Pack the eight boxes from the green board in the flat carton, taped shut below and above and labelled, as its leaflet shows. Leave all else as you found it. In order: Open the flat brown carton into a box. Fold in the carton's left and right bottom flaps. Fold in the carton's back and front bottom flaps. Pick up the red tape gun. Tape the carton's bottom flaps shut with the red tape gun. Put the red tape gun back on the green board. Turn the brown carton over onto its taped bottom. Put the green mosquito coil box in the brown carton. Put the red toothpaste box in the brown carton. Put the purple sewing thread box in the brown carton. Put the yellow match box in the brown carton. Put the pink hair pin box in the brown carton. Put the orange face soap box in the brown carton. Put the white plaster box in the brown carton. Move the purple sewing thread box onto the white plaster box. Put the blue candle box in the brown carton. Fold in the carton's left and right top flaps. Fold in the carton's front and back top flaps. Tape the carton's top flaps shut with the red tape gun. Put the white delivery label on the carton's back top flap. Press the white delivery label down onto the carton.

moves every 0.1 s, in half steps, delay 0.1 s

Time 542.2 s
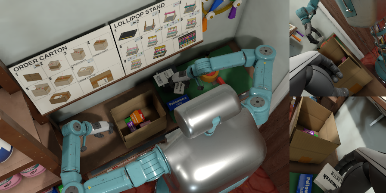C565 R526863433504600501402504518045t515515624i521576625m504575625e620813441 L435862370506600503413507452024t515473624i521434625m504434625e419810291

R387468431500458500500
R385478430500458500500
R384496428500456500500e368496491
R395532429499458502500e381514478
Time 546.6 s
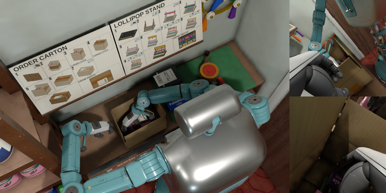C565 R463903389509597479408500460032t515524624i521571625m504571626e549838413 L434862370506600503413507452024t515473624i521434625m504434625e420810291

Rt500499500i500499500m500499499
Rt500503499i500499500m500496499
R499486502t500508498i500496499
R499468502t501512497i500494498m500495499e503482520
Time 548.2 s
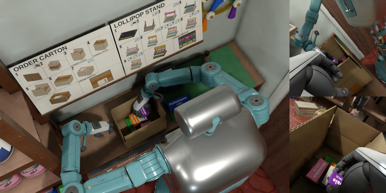C565 R480889407522596484409514461027t516526624i521568625m504569625e561829430 L435862370506600503413507452024t515473624i521434625m504434625e420810291

hold
hold
R497506501
R497510501
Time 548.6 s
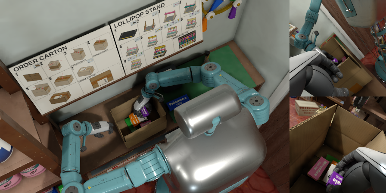C565 R481889407523596484409516461027t516526624i521568625m504569625e561829430 L434862370506600503413507452024t515473624i521434625m504434625e420810291

R492508498
R487504495
R484502492e483492494
R484502492
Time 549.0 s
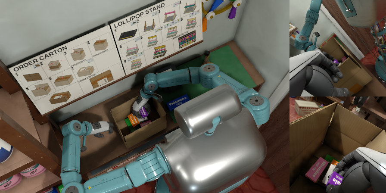C565 R479891407523596484409516461027t516526624i521568625m504569625e560829429 L435862370506600503413507452024t515473624i521434625m504434625e419810291

R484500492
R488502492
R494500495t499509498
R496500498
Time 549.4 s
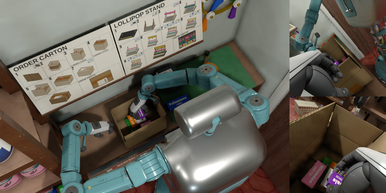C565 R477891405523596484409516461027t516526624i521568625m504569625e556828427 L434862370506600503413507452024t515473624i521434625m504434625e419810291

hold
hold
hold
R493504492496500512500
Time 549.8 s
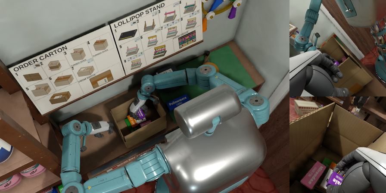C565 R476891405523596484409516461027t515526624i521568625m504569625e556828426 L434862370506600503413507452024t515473624i521434625m504434625e419810291

R487508486492500521500
R488514487492500521500
R491518491495500515500
R496516495495500509500
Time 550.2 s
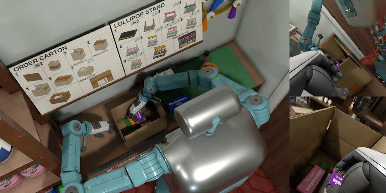C565 R474893402512597480408503460027t515526624i521568625m504569625e559832426 L435862370506600503413507452024t515473624i521434625m504434625e420810291

R498512499498500504500t501507499i500496499m500496499
Rt500502500i500499500m500499500
R500504500t500499500i500501500m500501500
Rt500499500i500502500m500502500
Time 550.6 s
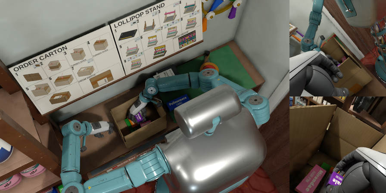C565 R473895402509597479408500460029t515525624i521568625m504569625e560835425 L435862370506600503413507452024t515473624i521434625m504434625e420810291

Rt500499500i500502500m500502500
Rt500498500i500503500m500503500
Rt500495500i500505500m500505500
Ri500504500m500504500
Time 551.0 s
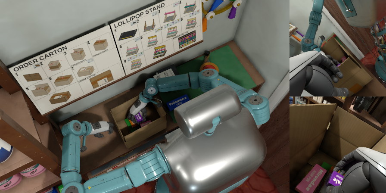C565 R473896402509597479408500460034t515523624i521571625m504572626e560835425 L434862370506600503413507452024t515473624i521434625m504434625e419810291

Rt500496500
hold
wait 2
R500498500t500494500i500505500m500505500
R500494500t500489500i500511500m500510500
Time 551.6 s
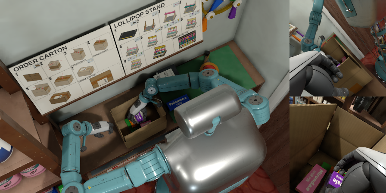C565 R473896402509597479408500460042t515519624i521575625m504576626e560835425 L434862370506600503413507452024t515473624i521434625m504434625e419810291

R500484500t500484500i500516500m500515500
R501476498t500488500i500512500
R507474495500498500500
R512480490502496501500
